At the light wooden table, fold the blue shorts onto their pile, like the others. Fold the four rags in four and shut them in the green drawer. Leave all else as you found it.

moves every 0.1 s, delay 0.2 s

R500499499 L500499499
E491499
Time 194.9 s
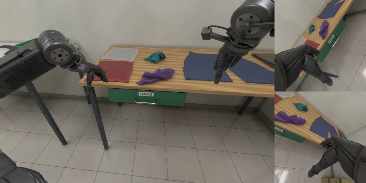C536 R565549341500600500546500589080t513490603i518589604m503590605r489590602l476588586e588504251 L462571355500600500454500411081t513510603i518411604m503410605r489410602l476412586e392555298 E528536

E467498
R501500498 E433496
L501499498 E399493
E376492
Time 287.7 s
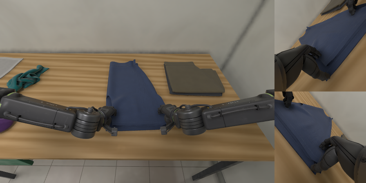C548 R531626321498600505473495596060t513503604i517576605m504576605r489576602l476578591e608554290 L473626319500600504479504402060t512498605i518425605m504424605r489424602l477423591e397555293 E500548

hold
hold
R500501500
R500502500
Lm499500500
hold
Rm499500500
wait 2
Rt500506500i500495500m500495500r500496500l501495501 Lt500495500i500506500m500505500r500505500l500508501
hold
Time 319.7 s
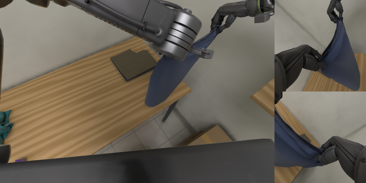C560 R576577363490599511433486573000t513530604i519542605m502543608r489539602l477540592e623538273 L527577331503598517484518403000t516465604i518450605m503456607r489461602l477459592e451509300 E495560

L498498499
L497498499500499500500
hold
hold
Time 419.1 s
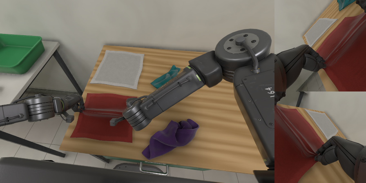C555 R495628314500600500486500599002t514528605i519543606m503543606r489538602l477540592e562546308 L437629318501600500472500404000t515469605i519457606m503457604r490461603l476460592e374554255 E506555

R503465513 L501465515
R504465518e511473494 L502464520
R504466521 L502465524m501511494
R504469524 L503468526
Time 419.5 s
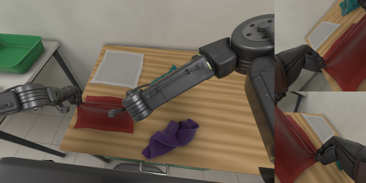C555 R495617318500600500486500599002t514528605i519543606m503543606r489538602l477540592e566538306 L438617322501600500472500404000t515469605i519457606m503457605r490461603l476460592e374553255 E506555

R504474526t505542474 L503473527
R505481527501500500500 L503480528501500500500
R505488527502501500500 L503486528503500500500
R505493526505500500500 L502492528505499500500
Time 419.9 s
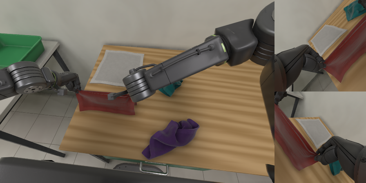C555 R496606326500600500486500599002t514528605i519543606m503543606r489538602l477540592e570531304 L439607331501600499472500404000t515469605i519457606m503457605r490461603l476460592e375551261 E506555

R504497526507500501500e502501500 L502495528507499499500
R505499526508500501500e501502500 L502497528508500498500
R505499526508500501500e502502500 L503498527508500498500
R505499526507500501500e501505501 L503499526507500498500
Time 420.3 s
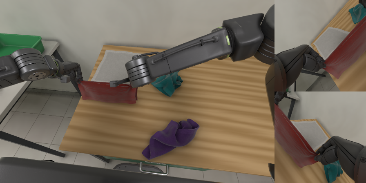C555 R497604336499600505486495599002t514528605i519543606m503543607r489538602l477540592e571531304 L440604341502600505472505404000t515468605i519457606m503457605r490461603l476460592e377550267 E506555

R505499525507500501500e501505501 L502499525507499499500
R505500522506500501500 L502499522506500499500
R504500518505500501500 L502499519505500499500
R503500512 L501499512504500499500
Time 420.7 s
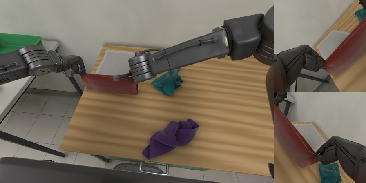C555 R498604345498599513486487598002t514529605i519544606m503543607r489538602l477540592e571533304 L441604351504599513472513405000t515468605i519457606m503457605r490461603l476460592e379550272 E506555

hold
hold
R502500499501500500500
hold
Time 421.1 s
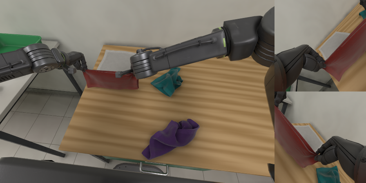C555 R499604349498599516486483598002t514529604i519544606m503543607r489538602l477540592e572533304 L441604355505598517472517406000t515468605i519456606m503457605r490461603l476460592e379550273 E506555

hold
hold
hold
hold
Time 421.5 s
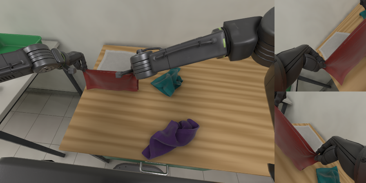C555 R499604349498599517486483598002t514529604i519544606m503543607r489538602l477540592e572533304 L441604355505598517472518406000t515468605i519456606m503457605r490461603l476460592e379550273 E506555

hold
hold
hold
hold
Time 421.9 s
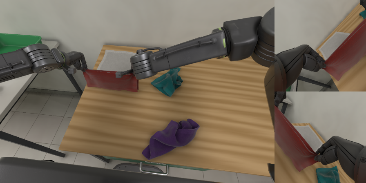C555 R499604349498599517486483598002t514529604i519544606m503543607r489538602l477540592e572533304 L441604355505598517472518406000t515468605i519456606m503457605r490461603l476460592e379550273 E506555

hold
hold
hold
hold
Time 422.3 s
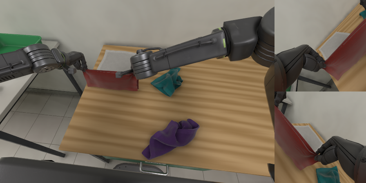C555 R499604349498599517486483598002t514529604i519544606m503543607r489538602l477540592e572533304 L441604355505598517472518406000t515468605i519456606m503457605r490461603l476460592e379550273 E506555

hold
hold
hold
hold
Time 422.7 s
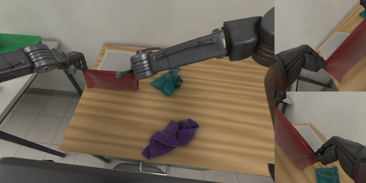C555 R499604349498599517486483598002t514529604i519544606m503543607r489538602l477540592e572533304 L441604355505598517472518406000t515468605i519456606m503457605r490461603l476460592e379550273 E506555

hold
hold
hold
hold
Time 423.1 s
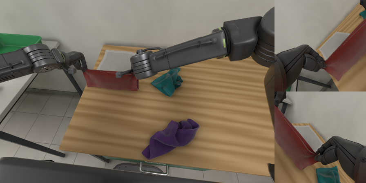C555 R499604349498599517486483598002t514529604i519544606m503543607r489538602l477540592e572533304 L441604355505598517472518406000t515468605i519456606m503457605r490461603l476460592e379550273 E506555

hold
hold
hold
hold
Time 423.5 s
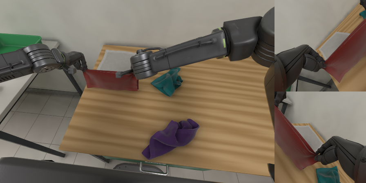C555 R499604349498599517486483598002t514529604i519544606m503543607r489538602l477540592e572533304 L441604355505598517472518406000t515468605i519456606m503457605r490461603l476460592e379550273 E506555

hold
hold
hold
R501505497 L501504498
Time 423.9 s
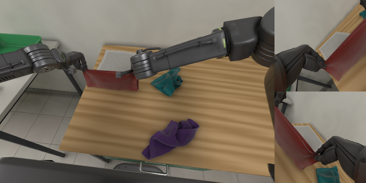C555 R499604349498599517486483598002t514529604i519544606m503543607r489538602l477540592e572533304 L441604355505598517472518406000t515468605i519456606m503457605r490461603l476460592e379550273 E506555

R501510495 L501509496
R501515493 L500514493
R502517491 L500517491
R501518489502500500500 L499518488501500500500
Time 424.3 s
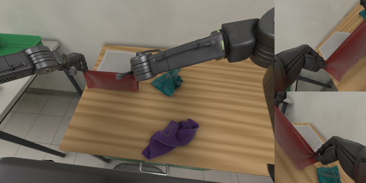C555 R499606348498599517486483598002t514529604i519544606m503543607r489538602l477540592e571535305 L441606354505598517472518406000t515468605i519456606m503457605r490461603l476460592e379551273 E506555

R501519486503500501500e496514503 L499519485503500500500
R500520482505499501500e496514503 L498519482505501499500
R500521478506498501500e496514503 L498519479506501498500
R499521475507498501500e496518503 L497520477507502498500
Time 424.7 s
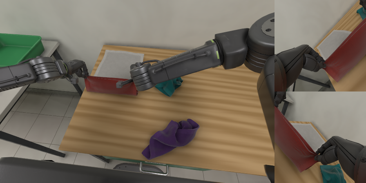C555 R499613344497598520486480597002t514529604i519544606m503543607r489538602l477540592e571540306 L441613350506598520472521406000t515468605i519456606m503457605r490461603l476460592e378553270 E506555

R499521474507498501500 L497520474507502498500
R499521473507499501500 L497520473507502498500
R499520473507499501500 L498520473507501498500
R498520473507499501500i495472484e483515504 L498520474506500498500
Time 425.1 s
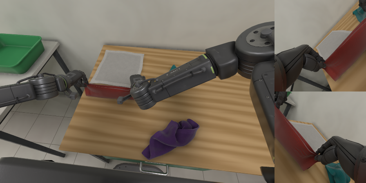C555 R498620336495596528484472595002t514529604i519544606m503543607r489538602l477540592e569546307 L440620342509596528471529409000t515468605i519456606m503456605r490461603l476460592e376555264 E506555

R497520472507499502500e456489504 L497520474506500498500
R497520473506500502500e426461501 L497519474506500498500
R499518475506500501500e403453491 L497518474506500498500
R500513481505500500500e414464485 L497517475506500498500
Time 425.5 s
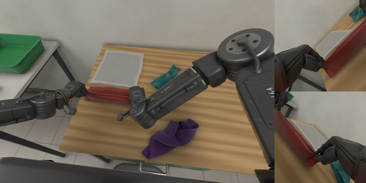C555 R496627327493593536484464592002t514529604i519545606m503543607r489538602l477540592e556545308 L439627334511593535471536411000t515468605i519456606m503456605r490461603l476460592e375556259 E506555

R502507489e445481486 L498514478505500498500
R502502495 L500509485i496527485
hold
hold
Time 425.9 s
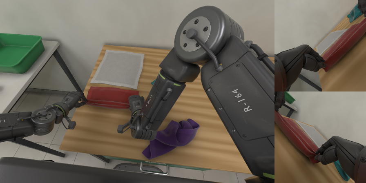C555 R497631323493591540484459590002t514530604i519545606m503544607r489538602l477540592e535535304 L439632327514591540472543414000t515468605i519456606m503456605r490461603l476460592e375557258 E506555

hold
L500499499501500500500
hold
hold
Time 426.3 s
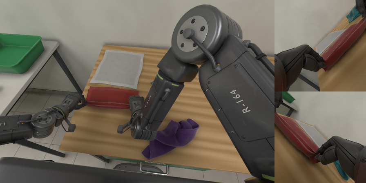C555 R496631323493592539484460590002t514530604i519545606m503544607r489538602l477540592e534535304 L438632326514590540472543414000t515468605i518456606m503456605r490461603l476460592e375557258 E506555

hold
Rt505540476i495472485 Lt504461475i496526485
Rt503531484i497481490m501491493r500505501l498504500 Lt502470484i497518491m500506496r499496500l499496501
R501499498t500510496i499497497m501503497r500512501l498511501 L500499499t499492496i499501498m500495499r500491500l499488501
Rt499494500i499510499m501512499r500514500l499519501 Lt497509500i499488500m500488500r499484500l500483500
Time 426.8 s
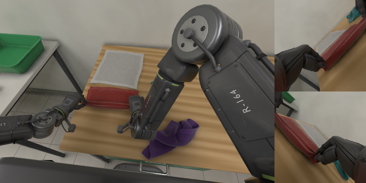C555 R496631323493592539484460590002t514530604i519545606m503543607r489538602l477540592e534535304 L438632326514590541472543414000t515467605i519456606m503456605r490461603l476460592e375557258 E506555

Rt499491500i499513499m501512499r500515501l500513500 Lt497512500i499488499m501488500r500488500l500486500
Rt499490501i499510499m501510499r501508500 Lt497514500i498489498m501490500r501492499l501493499
Ri499505499m500504499r501505500l501503499 Lt499507500i499495499m500496500r501495500l501496499
Rt500498500i500499500 Lt500501500i500499500m500500501
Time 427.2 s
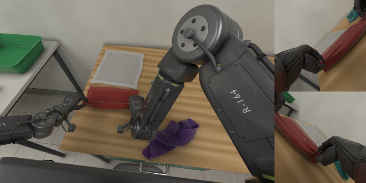C555 R497631323493592539484460590018t513525604i518555605m503555606r489554603l476557593e534535304 L438632326514590541472543414018t513475604i518445606m503444605r489447602l476444592e375557258 E506555

Rt500501500m500499500 Li501502500m500502500
L501499498i500502500
R501499498 Li500501500
R500498498e495497498 L501498497
R500498497 L501498497
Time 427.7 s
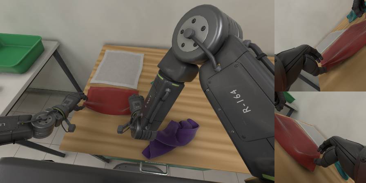C555 R497631323493592539484460590022t513522605i518556605m504557605r490557603l477559592e534535304 L438632326514590541472543414022t513478604i518443605m504443605r490443602l477441591e375557257 E506555

hold
L501499498
R501499498 L501499498
hold
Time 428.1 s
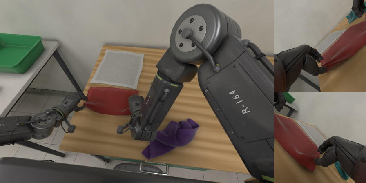C555 R496630322493592539484460590022t513522605i518556605m504557605r490557603l477559592e533534304 L438632326514590541472543414022t513478604i518443605m504444605r490443602l477441591e375557257 E506555

R501499499
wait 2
R501496493e490493495 L499496492
R501495491e486491493 L497493486
L497493486
hold
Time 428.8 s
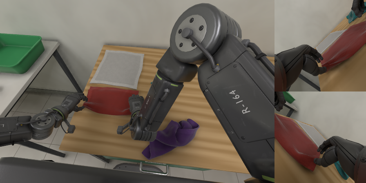C555 R496630321493592539484460590022t513522605i518556605m504557605r490557603l477559592e530533302 L438632324514590541472543414022t513478604i518443605m504444605r490443602l477441591e374556254 E506555

hold
hold
hold
R502493505498500499500t500497500i500503500m500502500r500503500l500503500e514493503 L501493507497500501500t500504500i500497500m500496500r500496500l500496500
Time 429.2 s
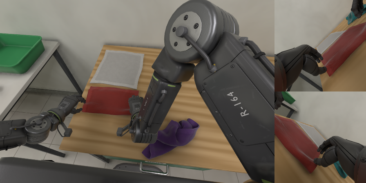C555 R496629320493592540484460590022t513522605i518556605m504557605r490557603l477559592e529532302 L437630322514590541472543414022t513478604i518443605m504444605r490443602l477441591e374555253 E506555

R503486512495500499500t500491500i500509500m500508500r500508500l500508500e528487505 L502486515495499502500t500509500i500491500m500491500r500491500l500492500
R506479521493499499500t500488500i500512500m500511500r500510500l500511500e545482507 L505479525492499503500t500511500i500489500m500488500r500489500l500489500
R508476527492498499500r500509500e554482506 L507476531491498504500
R509476532491498498500e557486504 L508475537489498504500t500505500
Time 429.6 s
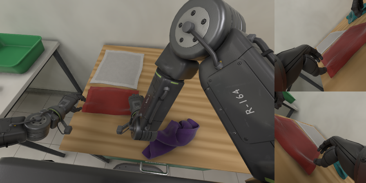C555 R497626323494593536484463592032t513517605i518562605m504562605r490562603l477564592e537528303 L438628325512592538472539412033t512483604i518438605m504438605r490437603l477436591e374555254 E506555

R509477536490498498500e555490501 L508476541489498504500i500498500m500499500r500498500
R510479540490499498500e549495499 L509478544489498503500
R511481543490499499500e543499498 L511479546490499503500
R511483545491499499500e535503498 L513480547490499502500
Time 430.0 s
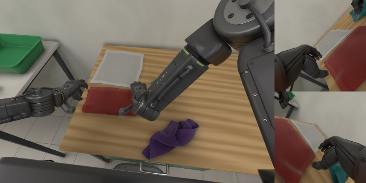C555 R500619334496597525481475595045t513510605i518569605m504568605r490569603l477570592e556524304 L439620338507596526473526407046t512490604i518432605m503431605r490431602l477430591e376555263 E506555

R512484546491500499500e527507499 L515481548490499502500
R512486546491500498500e520512501 L516484548491498502500
R512487545492500498500e515514502 L517486548491498503500
R511490542492499499500e511519504 L517489545492498503500
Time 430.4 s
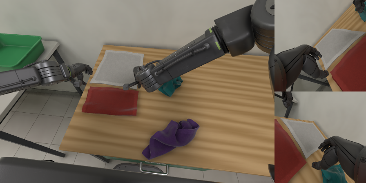C555 R503613349498599513480487597046t513510605i518569605m504568605r490569603l477570592e567526303 L444614355504599513473514405046t512490604i518431605m503431605r490431602l477430591e382554279 E506555

R510492539493500499500e508524505 L516491541493499502500
R509495534494500499500e505525505 L514494535495499502500
R508497528496500499500e501526506 L512496529496499501500
R506499518 L508497518498499501500
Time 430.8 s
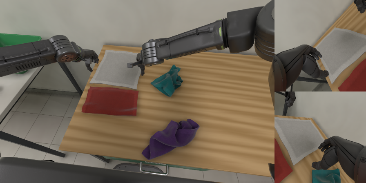C555 R507610364499600503480497598046t513510605i518569605m504568605r490569603l477570592e570533304 L449610370501600503475503403046t512490604i518431605m503431605r490431602l477430591e392552293 E506555

R503500508499500500500
hold
R500499498
L500499499500500500500
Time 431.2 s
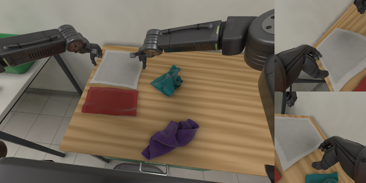C555 R508610370500600499480501598046t513510605i518569605m504568605r490569603l477570592e570537305 L451610376500600500475500403046t512490604i518431605m503431605r490431602l477430591e396552297 E506555

L501500499
hold
hold
hold
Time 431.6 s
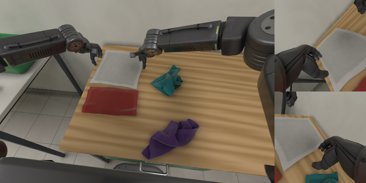C555 R508610370500600499480501598046t513510605i518569605m504568605r490569603l477570592e570537305 L451610377500600500475500403046t512490604i518431605m503431605r490431603l477430591e396552298 E506555

hold
L500499498
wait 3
B502504500
B506513499
B510523498
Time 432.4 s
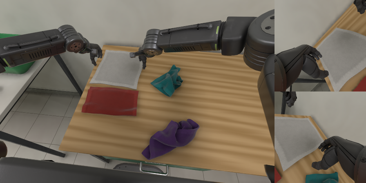C555 R508610370500600499480500598046t513510605i518569605m504568605r490569603l477570592e569537305 L451610376500600500475500403046t512490604i518431605m503431605r490431602l477430591e396552298 E506555

B510525498
B507517499
L500498498
hold
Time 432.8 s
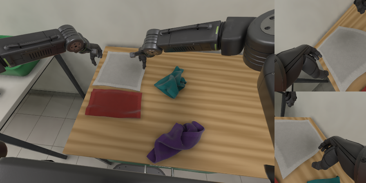C555 R509610370500600499480501598046t513510605i518569605m504568605r490569603l477570592e570537305 L451610376500600499475500403046t512490604i518431605m503431605r490431602l477430591e396552297 E506555

hold
R502499498
hold
hold
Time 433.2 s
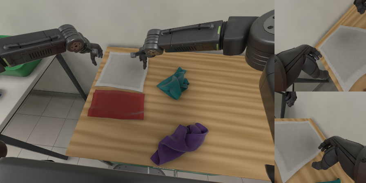C555 R508609370499600500480500598046t513510605i518569605m504568605r490569603l477570592e569537306 L451609376500600500475500403046t512490604i518431605m503431605r490431602l477430591e395552298 E506555

hold
hold
hold
hold
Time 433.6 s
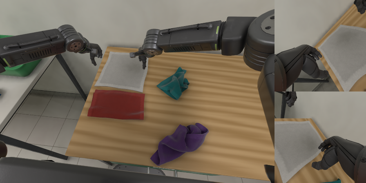C555 R509610370500600499480501598046t513510605i518569605m504568605r490569603l477570592e570537305 L451610376500600500475500403046t512490604i518431605m503431605r490431602l477430591e397552297 E506555

hold
hold
R501502499e499505500 L501502499e502504501
R501509498e499512500 L501509498e502511501
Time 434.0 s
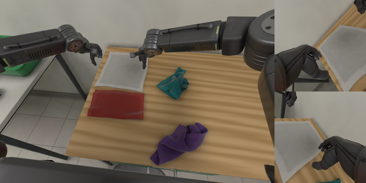C555 R508610370500600499480500598046t513510605i518569605m504568605r490569603l477570592e570537305 L451610376500600500475500403046t512490604i518431605m503431605r490431602l477430591e396552297 E506555

R501519498e499521500 L501519498e502520501
R501527499e499529501 L501527499e502528501
R501531499e499532501 L501531499e502530502
R501531499e499532501 L501530499e502530502
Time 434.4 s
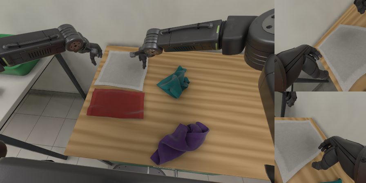C555 R508609370500600500480500598046t513510605i518569605m504568605r490569603l477570592e570538305 L451609376500600500475500403046t512490604i518431605m503431605r490431602l477430591e396553298 E506555

R501526499e499528500 L501525499e501527501
R501517499e499522500 L501517499e501522501
hold
hold
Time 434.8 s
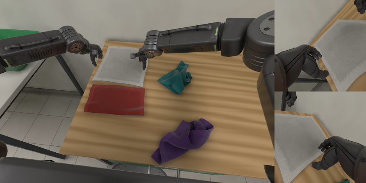C555 R508610370500600499480501598046t513510605i518569605m504568605r490569603l477570592e570538305 L451610376500600500475500403046t512490604i518431605m503431605r490431603l477430591e396553298 E506555

R501500498
hold
hold
hold
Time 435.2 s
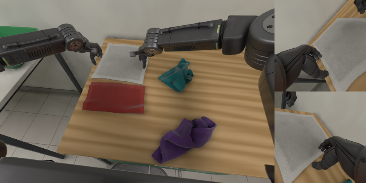C555 R509609370500600500480500598046t513510605i518569605m504568605r490569603l477570592e570537305 L451609376500600500475500403046t512490604i518431605m503431605r490431602l477430591e396551298 E506555

R502500506e499509502 L502500507
R503500514e498516503 L503500517
R504502522 L505501526
R505504526 L506503531
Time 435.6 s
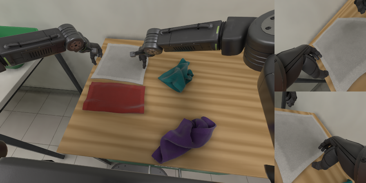C555 R509610373500600499480500598046t513510605i518569605m504568605r490569603l477570592e570539306 L452610379500600500475500403046t512490604i518431605m503431605r490431602l477430591e398552299 E506555

R505506527 L506505531
R505508525501499500500 L506507529
R504511520 L505509525501499500500
R504512516 L504511521
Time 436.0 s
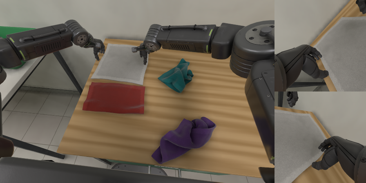C555 R510612382500600499480501598046t513510605i518569605m504568605r490569603l477570592e566546307 L453612390500600499475499403046t512490604i518431605m503431605r490431602l477430591e406554305 E506555

R503516512 L503515515
R503519509 L502518511
R502520505 L502520506
R502518502 L501520503
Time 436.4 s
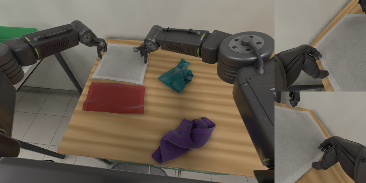C555 R511618387500600499479501598046t513510605i518569605m504568605r490569603l477570592e561552307 L454617396500600499476500403046t512490604i518431605m503431605r490431603l477430591e413557309 E506555

R501512500 L501514501
hold
hold
hold
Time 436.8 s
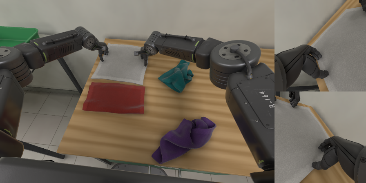C555 R511623388500600500479500598046t513510605i518569605m504568605r490569603l477570592e560556307 L454623398500600500476500403046t512490604i518431605m504432605r490431603l477430591e415560310 E506555

hold
R501501498 L501500499
L501501499
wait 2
Lm500499501
Li500500501
Rm499500501
R500501499
Ri500499500 L501502498t501499501i500499500
